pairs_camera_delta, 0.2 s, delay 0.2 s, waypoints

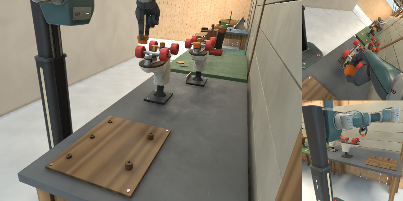R -30 -241 830, -4 92 40, 16 -39 91, 34, tips 15 21 124, 24 70 126, 6 70 126, -10 42 59, -22 41 53. Base. Camera 1199, 5 -92 -40

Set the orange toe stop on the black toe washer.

position x=+19 y=-3 z=+54 rotation rx=+0.2 ry=-3.2 rz=-1.3 grip=-15 thumb thumb_x=+0 thumb_y=+5 thumb_z=-1 index index_x=+0 index_y=-3 index_z=-1 middle middle_x=+0 middle_y=-3 middle_z=-1 ring ring_x=+0 ring_y=-1 ring_z=+0 little little_x=+0 little_y=-1 little_z=+0 | base forward=+0 left=-1 turn_left=+0.0
